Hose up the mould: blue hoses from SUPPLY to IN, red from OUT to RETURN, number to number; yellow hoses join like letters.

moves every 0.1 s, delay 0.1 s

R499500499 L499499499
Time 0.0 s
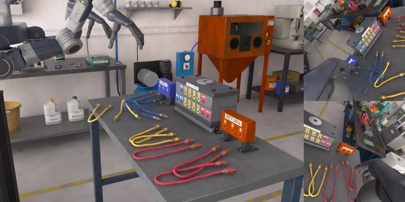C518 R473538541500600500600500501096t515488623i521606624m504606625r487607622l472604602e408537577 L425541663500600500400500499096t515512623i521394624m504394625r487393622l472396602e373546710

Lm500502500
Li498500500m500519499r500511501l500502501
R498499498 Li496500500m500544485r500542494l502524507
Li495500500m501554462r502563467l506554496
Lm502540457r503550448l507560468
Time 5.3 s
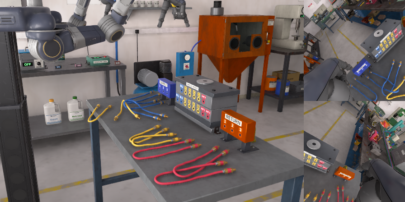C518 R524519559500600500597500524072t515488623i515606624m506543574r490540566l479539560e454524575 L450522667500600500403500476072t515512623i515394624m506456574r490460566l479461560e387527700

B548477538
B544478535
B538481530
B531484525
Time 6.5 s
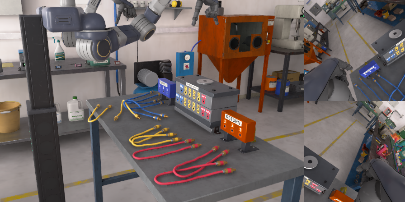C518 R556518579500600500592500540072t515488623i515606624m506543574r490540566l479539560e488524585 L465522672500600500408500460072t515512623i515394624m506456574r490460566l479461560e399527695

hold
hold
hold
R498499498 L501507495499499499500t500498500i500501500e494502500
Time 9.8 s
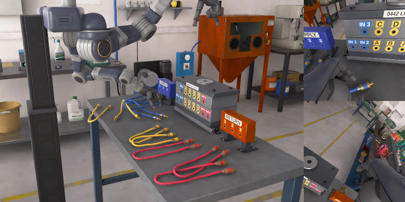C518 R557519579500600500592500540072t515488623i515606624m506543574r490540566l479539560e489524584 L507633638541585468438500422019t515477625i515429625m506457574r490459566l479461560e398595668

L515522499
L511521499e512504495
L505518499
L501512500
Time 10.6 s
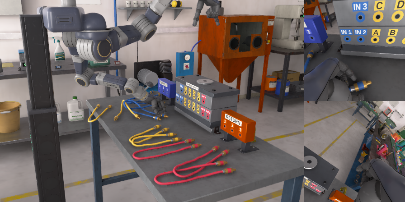C518 R557518579500600500592500540072t515488623i515606624m506543574r490540566l479539560e489524584 L513645638541585468438500422019t516477624i515429625m506457574r490459566l479461560e402598664

Lt498501500
Lt499495500i500504500
hold
Li500505500
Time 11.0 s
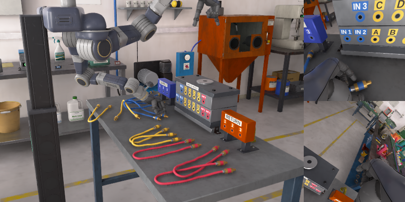C518 R557519579500600500592500540072t515488623i515606624m506543574r490540566l479539560e489524584 L513645638540586468438500422019t516477625i515429625m506457574r490459566l479461560e403598665

Lt499495500i500505500
Lt499495500i500505500
Lt499495500i500505500
Lt498495500i500505500
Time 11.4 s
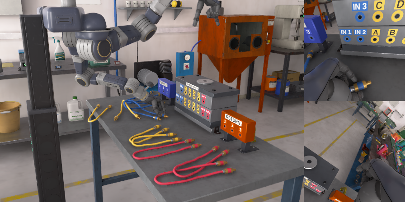C518 R557519579500600500592500540072t515488623i515606624m506543574r490540566l479539560e489524584 L513645638540586468438500422011t517471625i515434626m506457574r490459566l479461560e403598665

Lt498494500i500506500
Lt498494500i500506500
Lt499494498i501505498
Lt500486495i502514495m500500498r500500498l500500498
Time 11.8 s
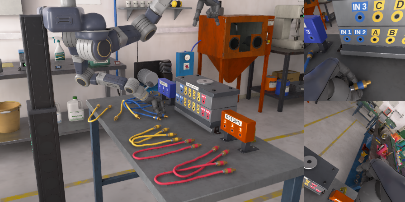C518 R557519579500600500592500540072t515488623i515606624m506543574r490540566l479539560e489524584 L513645638541585468438500422006t516468626i515438626m506457574r490459566l479461560e403598665

Lt501477491i504522491m500500497r500500497l501500497
L499501500t501474489i504523490m500500497
L499497500i504524490m500500497r500500497l501499497
L499491500501499500500t501475490m500500497r500500497
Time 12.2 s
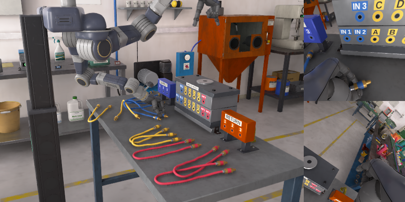C518 R558519579500600500592500540072t515488623i515606624m506543574r490540566l479539560e489524584 L513646638540586468438500422003t517466625i517440626m506456571r490459563l479461557e403598665

L500479500501497500500t502483494i499518493m500500497l500500498
L502469499500493500500t505490497i495512495m500500497r500500497l500500498e510500500
L504464500500486500500t507488497i496513495m500500497l500500498e519503494
L506463501501480501500t506485495i499515494m500500497r500499497l500499498e529506487
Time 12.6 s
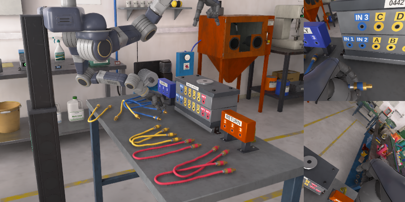C518 R558519579500600500592500540072t515488623i515606624m506543574r490540566l479539560e489524584 L513638639542586470442500418003t514466624i519439626m506456568r490460560l479460554e404598665

L508471501501474502500t504481494i502517494m500500497l500499498e539506483
L509482502501469501500t503479492i503519493r499499498e547502482
L510492502501467501500t503477491i504521492m500499498l500499499e550496483
L511496502500467501500t503475490i504524490r499499499e552490482
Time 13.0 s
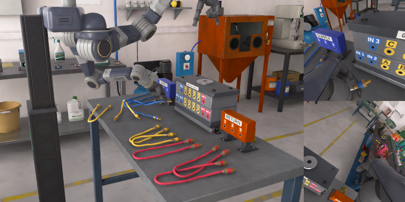C518 R558519579500600500592500540072t515488623i515606624m506543574r490540566l479539560e489524584 L517625641548587489477500403003t517466625i516439625m506456564r490459557l479459552e420600658

L512496502500467501500e551486481
L511495503500469501500i501525489r500498499
L511497502500477501500i497526488r500499499
L511502502500485501500t508477491i499525489
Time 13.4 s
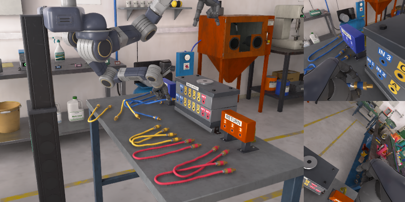C518 R558519579500600500592500540072t515488623i515606624m506543574r490540566l479539560e489524585 L522624643546588513527500404002t514465624i521439626m506455563r490458556l478458551e441595650

L510508504500492500500i504524490
L509513504500497500500
L507511503i502525489
L504507502t506476491i492526487
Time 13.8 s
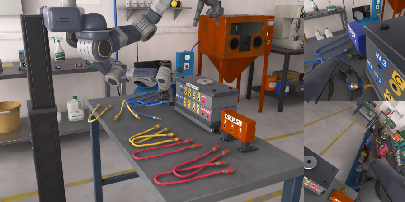C518 R558519579500600500592500540072t515488623i515606624m506543574r490540566l479539560e489524585 L527627645543588519541500409002t516465624i529441626m506455563r490457556l478458551e448592645

L501503501t511477491
Lt510482494i502517494
Lt505484494i502514495
Lt501482493i502516494
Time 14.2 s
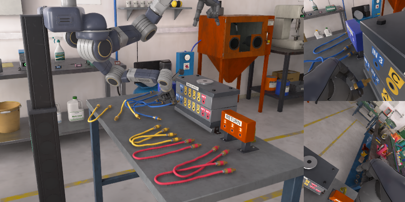C518 R558519579500600500592500540072t515488623i515606624m506543574r490540566l479539560e489524585 L529629646543588519541500409004t520466625i516440625m506455563r490457556l478458551e449592645

Lt501480493i503519493
Lt501479492i504522491
L499499499t502477491i505525490
hold
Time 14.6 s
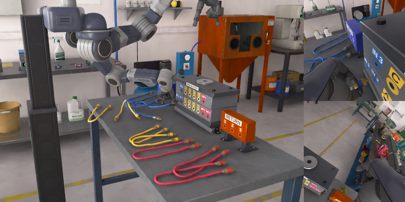C518 R558519579500600500592500540072t515488623i515606624m506543574r490540566l479539560e489524584 L529629646543588519541500409003t520465624i516439626m506455563r490457556l478458551e449592645

Lt502477491
hold
hold
L501499499499501501500
L503499498498502503500t501477491
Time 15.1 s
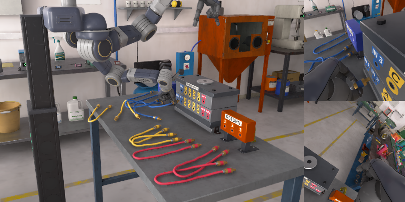C518 R558519579500600500592500540072t515488623i515606624m506543574r490540566l479539560e489524585 L529629645543588519541500409003t519465624i515439626m506455563r490457556l478458551e449592645

L504499498498503504500
L504499499499503503500
hold
L499499499500500501500t500484494i503519493
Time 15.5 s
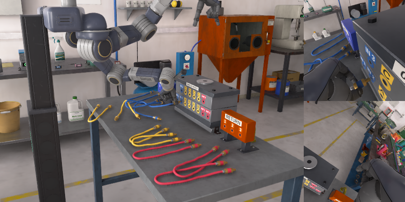C518 R558519579500600500592500540072t515488623i515606624m506543574r490540566l479539560e489524585 L531630645539591515537500407003t519465624i515439626m506455563r490457556l478458551e451590644

Lt500487495i503516494
Lt500484495i503519493
Lt501489497i502512496
Lt502489497
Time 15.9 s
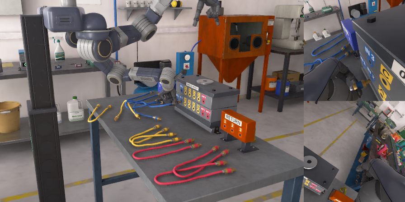C518 R558519579500600500592500540072t515488623i515606624m506543574r490540566l479539560e489524585 L530629645538591515537500407004t516466624i515439626m506455563r490457556l478458551e451590644

hold
Lt503488497
hold
hold
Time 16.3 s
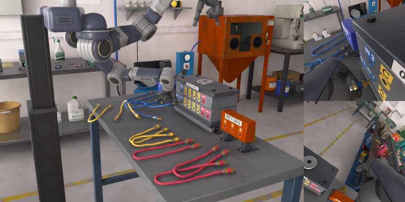C518 R558519579500600500592500540072t515488623i515606624m506543574r490540566l479539560e489524585 L530630645538591515537500407005t516467625i516439626m506455563r490457556l478458551e451590644

L499499502
L499499506
L499499505
L498499502
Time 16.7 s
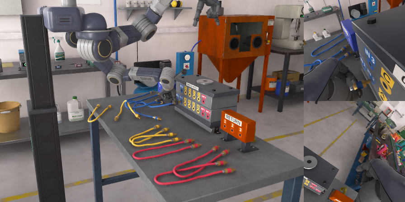C518 R558519579500600500592500540072t515488623i515606624m506543574r490540566l479539560e489524585 L530629646538591515537500407004t516467625i516439626m506455563r490457556l478458551e451590645

hold
Lt503485495i502515495
Lt503482494i503518494
L500499499t503479492i504521492
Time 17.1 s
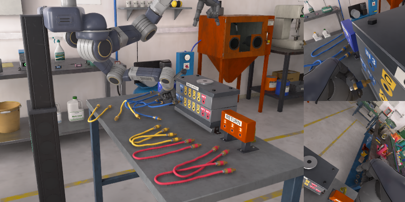C518 R558519579500600500592500540072t515488623i515606624m506543574r490540566l479539560e489524585 L530629647538591515537500407004t517466625i515439626m506455563r490457556l478458551e450590645

Lt503477491i504523490
L502499499t503476490i504525489
L504499501
L504498501
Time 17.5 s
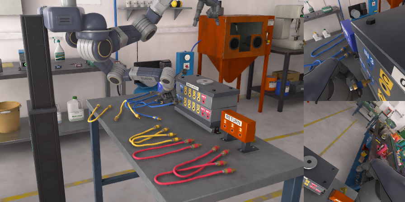C518 R558519579500600500592500540072t515488623i515606624m506543574r490540566l479539560e489524585 L531629647538591515537500407003t517466624i515440626m506455563r490457556l478458551e451590645

hold
L500498500500500500500
hold
hold
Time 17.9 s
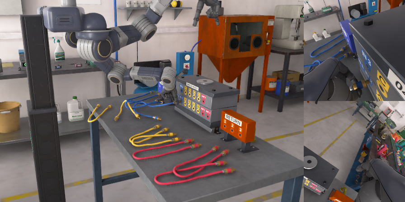C518 R558519579500600500592500540072t515488623i515606624m506543574r490540566l479539560e489524585 L532629647538591515537500407003t516466624i515440626m506455563r490457556l478458551e452589645

L503498498500497500500
L506497497500495500500t506468485i507532483
L508497497500495500500t506466484i507534482
L508497498500495499500i508535481
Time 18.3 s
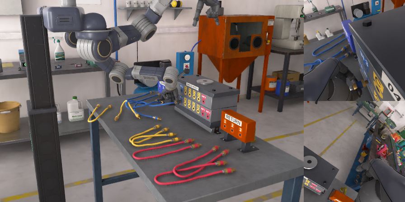C518 R557519579500600500592500540072t515488623i515606624m506543574r490540566l479539560e489524585 L533629647537592517542500409003t517465624i515439626m506455563r490457556l478458551e454588643

L508497498500495499500
L510497498500495499500
L511498498500495499500
L512497499500496498500
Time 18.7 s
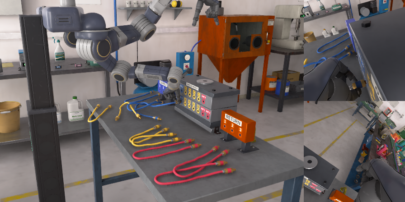C518 R557518579500600500592500540072t515488623i515606624m506543574r490540566l479539560e489524585 L534629646534592520550500413002t515464624i515438626m506455563r490457556l478458551e458584639

L512496499500498498500t505467483i508537481
L511495500500499498500
L510497501
L508499501
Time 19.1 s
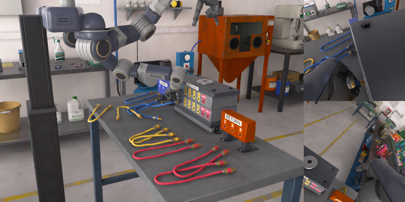C518 R557518579500600500592500540072t515488623i515606624m506543574r490540566l479539560e489524584 L536628647533592521554500416000t512460622i515434626m506455563r490457556l478458551e461582637

L507500499501501498500
L507500497t507472485
L508498496500501498500
L509497495
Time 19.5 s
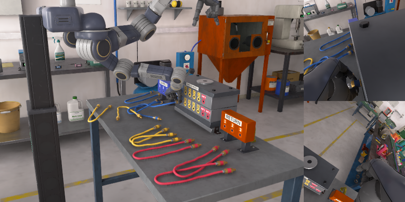C518 R557518579500600500592500540072t515488623i515606624m506543574r490540566l479539560e489524584 L536629647533592522555500416000t512458622i514433626m506455563r490457556l478458551e462581636

L508497497500501499500
L507497498
hold
hold
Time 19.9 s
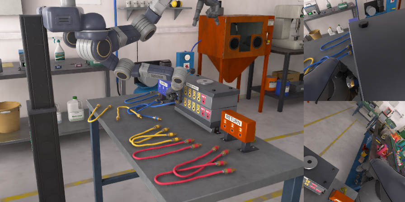C518 R557518579500600500592500540072t515488623i515606624m506543574r490540566l479539560e489524584 L537629646532592522556501417000t512457621i514432627m506455563r490457556l478458551e462581635

hold
L503497498500505498500
L500497498500507498500e492506512
L497497498500508498500
L495497498500507499500
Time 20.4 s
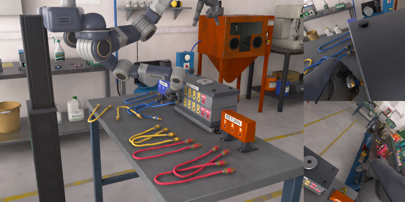C518 R557519579500600500592500540072t515488623i515606624m506543574r490540566l479539560e489524584 L536629646534592521552500414000t513458622i514433626m506455563r490457556l478458551e460583638

L496498498500505500500
hold
hold
Lt502472485
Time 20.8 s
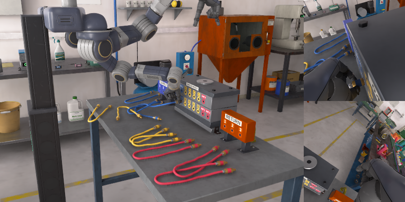C518 R558519579500600500592500540072t515488623i515606624m506543574r490540566l479539560e489524584 L536629646536592518546500411000t515459622i515433626m506455563r490457556l478458551e458585641

Lt502478490i506532488
Lt501492497i502511497
L498498497t500500499i500499500
Lt500501500i500497500
Lt500503500i500497500
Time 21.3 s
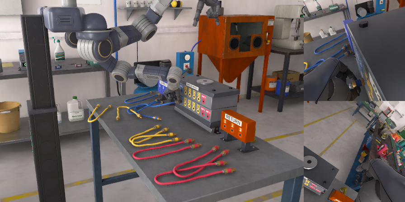C518 R558519579500600500592500540072t515488623i515606624m506543574r490540566l479539560e489524584 L535629646536591518546500411002t515461622i515431627m506455563r490457556l478458551e458585641

Lt500504500i500497499
Lt500513501i500495499m500501505r500502504l501502502
Lt500513502m500502507r500501504l501503503
Li501500499m500502507r500502507l500502505
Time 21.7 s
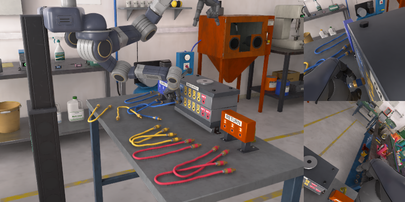C518 R558519578500600500592500540072t515488623i515606624m506543574r490540566l479539560e489524584 L535628646536591518545500411013t515469623i514426626m506456566r490459558l479460552e457585641

Lt500505501i501504500m500500506
L498498500m500499504r500500503l500500502
L496495499i500502500m500499503r500500502l501500502
L493492498500500499500t500501500r500500502
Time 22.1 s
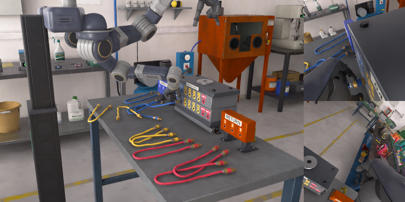C518 R558519579500600500592500540072t515488623i515606624m506543574r490540566l479539560e489524584 L535628646536591518546500411019t515476624i515429626m506457573r490459563l478461557e457585641

L487487500499503499500r500500502l501500502
L479483506497507499500l500500502
L470485515495513497500r500500501
L463488522493518496500e447523532
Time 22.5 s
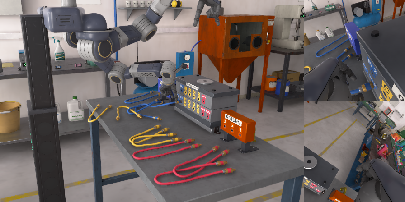C518 R558519578500600500592500540072t515488623i515606624m506543574r490540566l479539560e489524584 L528622647539591512538496408019t515477625i515429625m506457574r490459566l479461559e452588646

L458491525491521497500e435528521
L455493528490524497500e428532500
L454494531491525497500e429528488
L454497531493525498500
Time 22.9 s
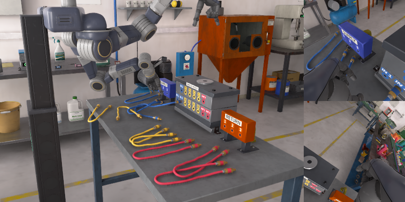C518 R557519579500600500592500540072t515488623i515606624m506543574r490540566l479539560e489524584 L510619658543589485505481402019t515477624i515429625m506457574r490460566l478461560e424601654

L454500531495526499500
L452502533495528500500
L450503535496529500500
L448502535498529500500
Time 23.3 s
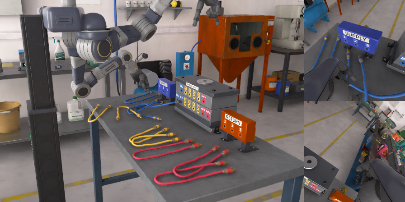C518 R557519579500600500592500540072t515488623i515606624m506543574r490540566l479539560e489524584 L489619671533586460465472411019t515477624i515429625m506457574r490460566l478461560e400608644

L447500535500530499500e479494512
L447498534502530497500e478490519
L448497533503530495500e478488522
L449497531503530494500
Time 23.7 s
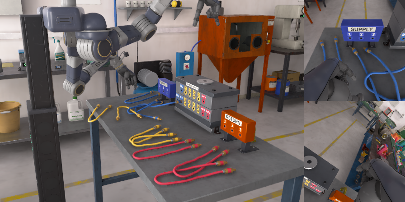C518 R558519579500600500592500540072t515488623i515606624m506543574r490540566l479539560e489524584 L465619687516585450429475434019t515477624i515429625m506457574r490460566l478461560e391607646

L450497530503529493500
L453496529503528492500
L455496527502526491500
L458497525501524490500
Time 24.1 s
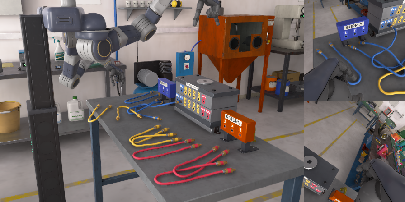C518 R557519579500600500592500540072t515488623i515606624m506543574r490540566l479539560e489524584 L443618701504586449405487470019t515477624i515429625m506457574r490460566l478461560e382599657

L463498522501521491500
L473498516501516493500
L482498509501511495500
L491499503
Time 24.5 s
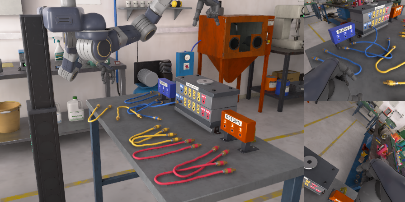C518 R557519579500600500592500540072t515488623i515606624m506543574r490540566l479539560e489524584 L428617710501586449400500498019t515477624i515429625m506457574r490460566l478461560e379591667

L497499500500501500500
hold
hold
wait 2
L500500498
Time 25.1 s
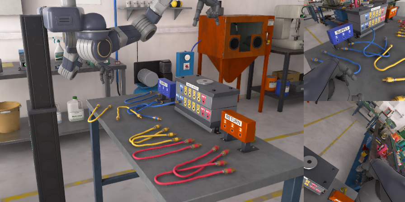C518 R557519579500600500592500540072t515488623i515606624m506543574r490540566l479539560e489524584 L427617711500586449400500500019t515477624i515429625m506457574r490460566l478461560e379589669

hold
hold
hold
B500497500
B499490500
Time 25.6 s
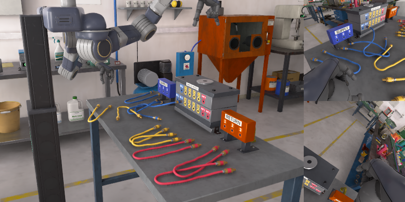C518 R557519579500600500592500540072t515488623i515606624m506543574r490540566l479539560e489524584 L427617711500586449400500500019t515477624i515429625m506457574r490460566l478461560e379589669

B497479501
B496467501
B495457501
B494449501
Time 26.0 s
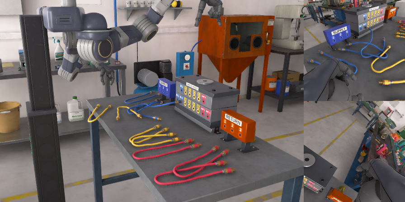C518 R560518572500600499591500540072t515488623i515606624m506543574r490540566l479539560e492524576 L429618703500586449400500500019t515477624i515429625m506457574r490460566l478461560e381589660

B493443502
B493439502
L499500500 B492437502
B492437502
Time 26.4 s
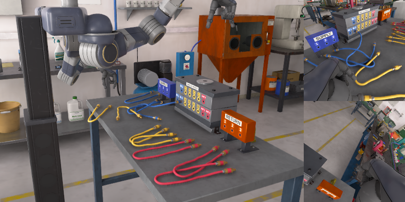C518 R567519547500600500591500541072t515488623i515606624m506543574r490540566l479539560e499524552 L436617678500586449400500500019t515477624i515429625m506457574r490460566l478461560e388589636

B493439502
B494443501
B494449501
B495457501
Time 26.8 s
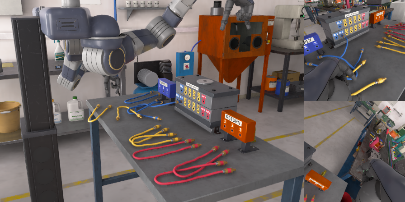C518 R575519521500600500591500541072t515488623i515606624m506543574r490540566l479539560e507524527 L443617652501586449400500499019t515477624i515429625m506457574r490460566l478461560e395589610

B496467501
B497477501
B498488501
hold
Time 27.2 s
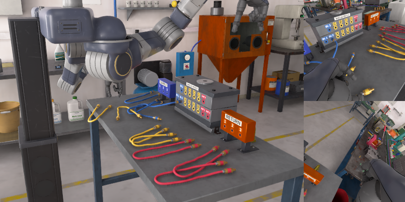C518 R581519506500600500591500542072t515488623i515606624m506543574r490540566l479539560e511524512 L448617636501586449400500499019t515477624i515429625m506457574r490460566l478461560e400589595

hold
hold
hold
hold
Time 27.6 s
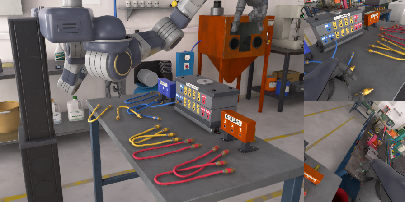C518 R580519508500600499591500542072t515488623i515606624m506543574r490540566l479539560e511524511 L448618637501586449400500499019t515477624i515429625m506457574r490460566l478461560e400589594

hold
hold
hold
hold
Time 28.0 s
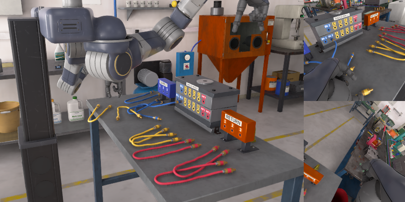C518 R580519506500600500591500542072t515488623i515606624m506543574r490540566l479539560e512524511 L448617636501586449400500499019t515477624i515429625m506457574r490460566l478461560e400589594

hold
L500506498
L500514497
L501524497
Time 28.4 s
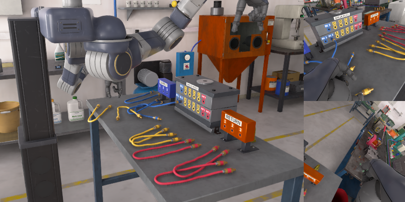C518 R580519507500600500591500542072t515488623i515606624m506543574r490540566l479539560e511524511 L448619637501586449400500499019t515477624i515429625m506457574r490460566l478461560e400589593

L502530497500501500500
L501527498
L500518498
L500508498
